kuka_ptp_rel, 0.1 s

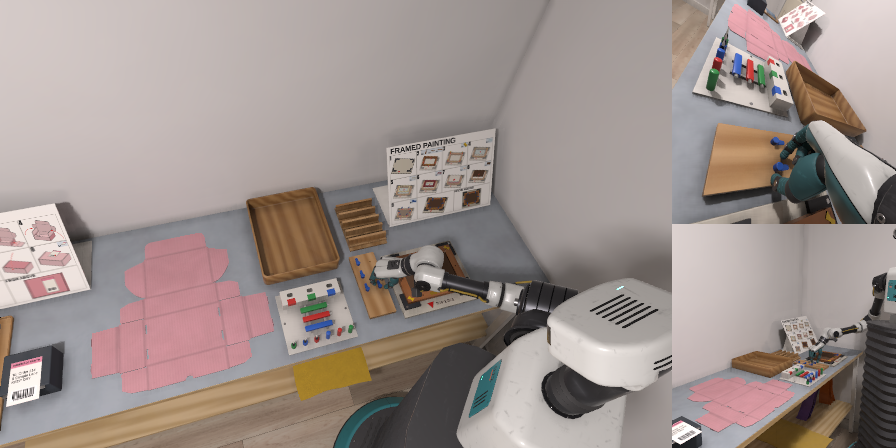R joints -21 34 104 38 -41 -8, 355 -364 30, 6 2 -100, 97 23 7, 13, tips 15 27 124, 15 67 125, 7 44 74, -10 40 66, -21 39 60. Torso joints 450. Base. Camera 256 311 1292, 22 -53 -82, -89 -46 6

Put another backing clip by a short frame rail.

PTP_REL {A1 -0.10, A2 -0.07, A3 0.02, A4 -0.22, A5 0.28, A6 -0.02}
GRIP(7.5)
